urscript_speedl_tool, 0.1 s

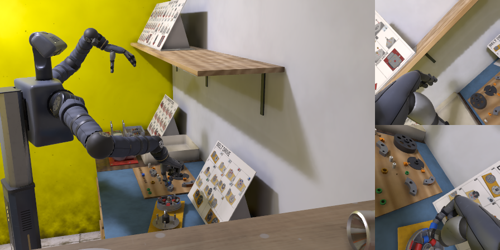R -91 693 1644, -5 100 -3, 67 5 74, 3, tips 15 33 125, 16 57 126, 7 45 64, -10 41 58, -21 41 53. L -332 236 2052, 23 97 10, -96 24 -12, 96, tips 15 12 123, 21 -106 124, 4 -106 125, -13 -107 122, -28 -104 102. Camera 1609, 0 26 97, 100 1 0

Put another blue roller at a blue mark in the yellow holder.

speedl(in_tool([-0.162, -0.089, 0.051, -0.21, -0.06, -0.29]), a=5) # right
rq_move(255) # right
set_thumb([0.000, 0.000, 0.000]) # right
set_index([0.000, 0.000, 0.000]) # right
set_middle([0.000, 0.000, 0.000]) # right
set_ring([0.000, 0.000, 0.000]) # right
set_little([0.000, 0.000, 0.000]) # right
speedl(in_tool([0.000, 0.000, 0.000, 0.00, 0.00, 0.00]), a=5) # left
rq_move(0) # left
set_thumb([0.000, 0.000, 0.000]) # left
set_index([0.000, 0.000, 0.000]) # left
set_middle([0.000, 0.000, 0.000]) # left
set_ring([0.000, 0.000, 0.000]) # left
set_little([0.000, 0.000, 0.000]) # left
